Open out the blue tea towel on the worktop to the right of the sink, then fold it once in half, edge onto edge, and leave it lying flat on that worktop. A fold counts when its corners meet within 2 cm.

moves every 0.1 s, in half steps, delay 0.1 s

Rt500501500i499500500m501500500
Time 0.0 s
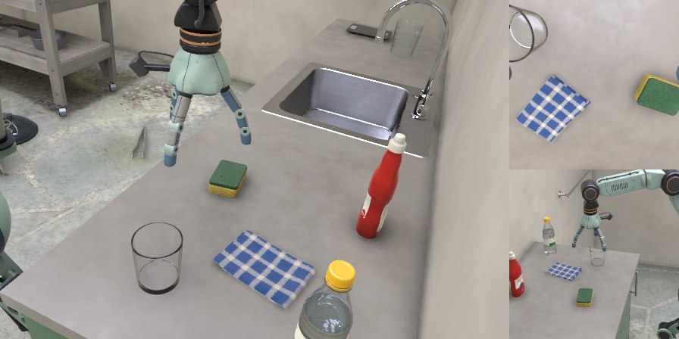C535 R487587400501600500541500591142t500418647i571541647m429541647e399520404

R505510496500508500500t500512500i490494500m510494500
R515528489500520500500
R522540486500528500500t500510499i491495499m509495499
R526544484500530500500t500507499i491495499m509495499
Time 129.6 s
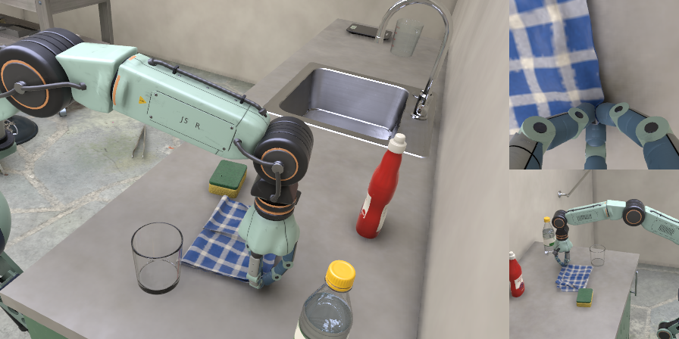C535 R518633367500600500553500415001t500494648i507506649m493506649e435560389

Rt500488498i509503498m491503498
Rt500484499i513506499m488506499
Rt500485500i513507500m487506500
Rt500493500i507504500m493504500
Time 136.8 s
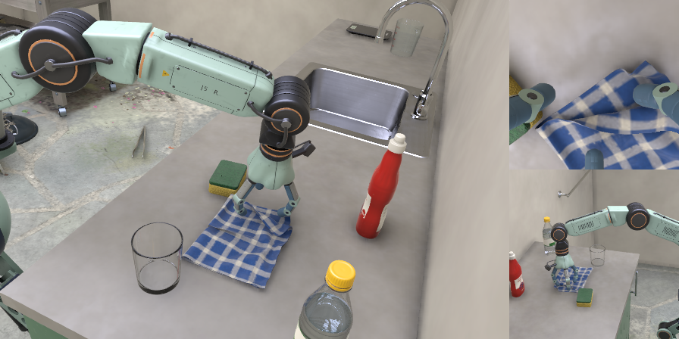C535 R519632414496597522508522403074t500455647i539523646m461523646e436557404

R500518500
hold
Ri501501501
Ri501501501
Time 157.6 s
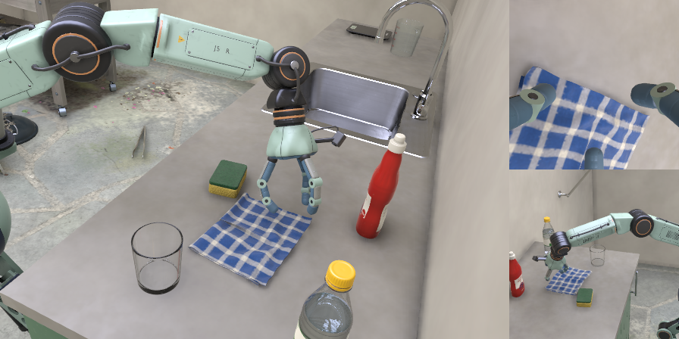C535 R534620401519586453447469421072t500456647i538521647m462522646e436558418

R527526517501504493500t500513499i489494500m510494500
R530530520501502493500t500513499i489494500m510494500
R525526518501502493500t500506500i491495500m510494500
R515514509t500505500i495497500m504498500
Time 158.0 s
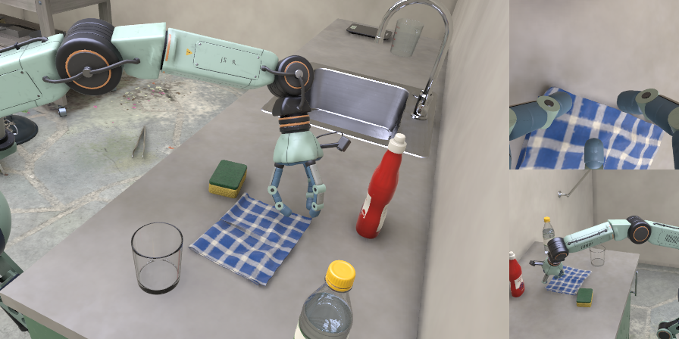C535 R540625405522586454444472422043t500472646i525514647m474515647e439564420

Rt500504500i496498500m504498500
Rt500504499i495497498m504498499
R500500500t500509496i487493494m512493495
Rt500503500i496498499m503498499
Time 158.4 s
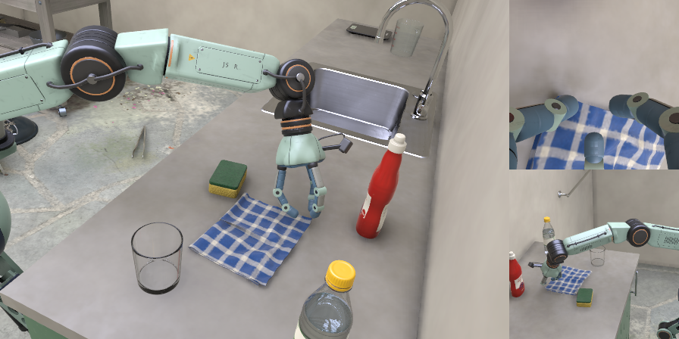C535 R541626405523586454443473422030t500477646i519511646m480512646e440568421

R500502500t500497501i503502501m498501501
R503514501t500496502i507504503m495503503
R504526500
R504528500i502501501
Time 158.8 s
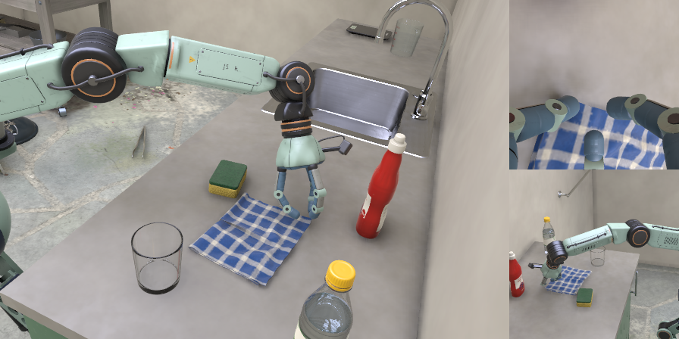C535 R541629405523586454443473422029t500477646i519511646m480511646e441568421

R504520500
R504516500
R504516500
R504514500
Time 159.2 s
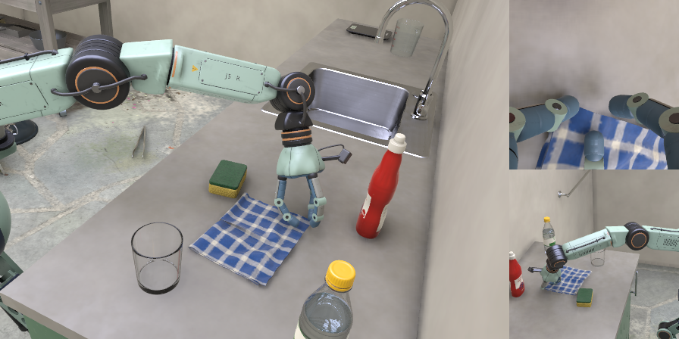C535 R542633405523586454443473422030t500477646i520512647m480512647e442571421

R502510499
hold
hold
R497506499t500504501i496498500m504497500
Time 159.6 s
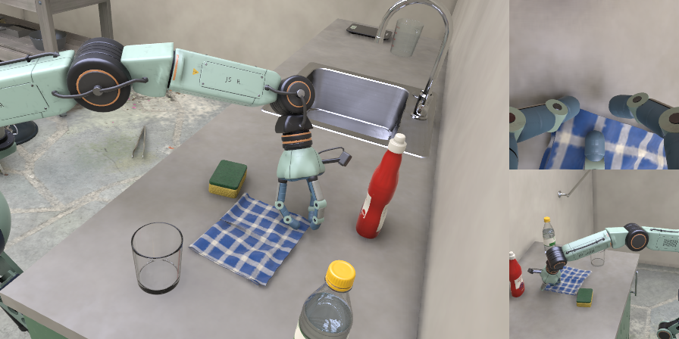C535 R542634406523586454443474422030t500477646i520512647m480512647e442573421

R493508499
R493508499t500504501i496498500m504497500
R493506499t500502499i496497498m504497498
Rt500511495i485491492m514491492
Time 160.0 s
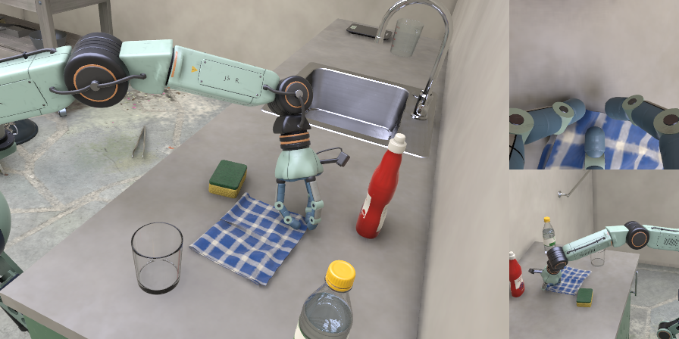C535 R541635406524586454443474422020t500483646i516510647m485509646e441571421

R497506499t500517491i478487486m521487486
Rt500512494i484491491m515491491
Rt500502500i497499500m503498499
Rt500498502i503503504m499500502
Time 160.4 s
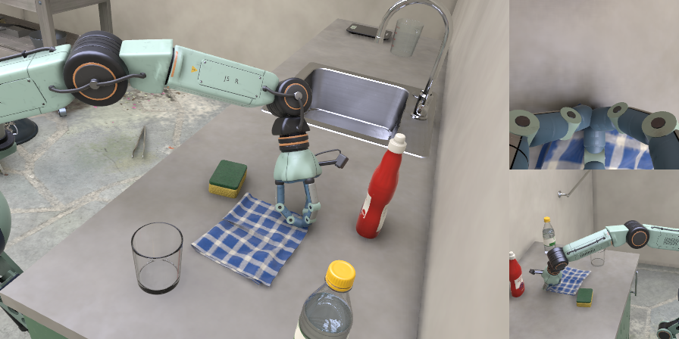C535 R541636405523586454443473422000t500491643i504501640m494504641e441570421

Ri503503503m498501502
Rt500498501i503503502
Rt500499501m499501501
R500498500
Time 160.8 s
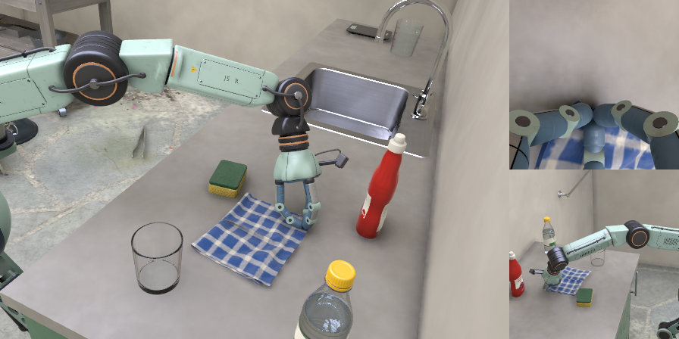C535 R541635405523586454443473422004t500489644i508504644m492505644e441570421

R498490501
R496482502i501501501m499500501
R496478502t500499500i502501501m499501501
R498480501t500495501i505503502m495503502
